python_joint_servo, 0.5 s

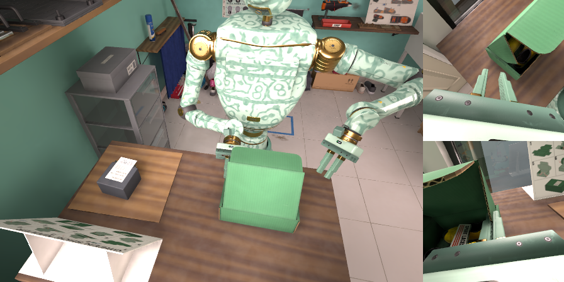R joints 16 19 -56 117 -29 -76 87, 476 -65 132, 98 4 -21, 4 -100 2, 2. L joints 68 78 -72 132 77 -56 13, 456 253 202, 54 -37 -76, -79 -54 -29, 24. Torso joints 326. Base. Camera 1017 1 838, -70 -16 -70, -21 98 -1
right.servo_j([0.277, 0.326, -0.980, 2.035, -0.511, -1.326, 1.523])
right.gripper.move(0.002)
left.servo_j([1.179, 1.366, -1.254, 2.300, 1.339, -0.973, 0.232])
left.gripper.move(0.024)
torso.move(0.326)
base.move(0.000, 0.000, 0.000)

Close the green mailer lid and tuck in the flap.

right.servo_j([0.277, 0.326, -0.978, 2.036, -0.504, -1.327, 1.521])
right.gripper.move(0.000)
left.servo_j([1.674, 0.899, -1.376, 1.938, 2.180, -1.885, 0.207])
left.gripper.move(0.081)
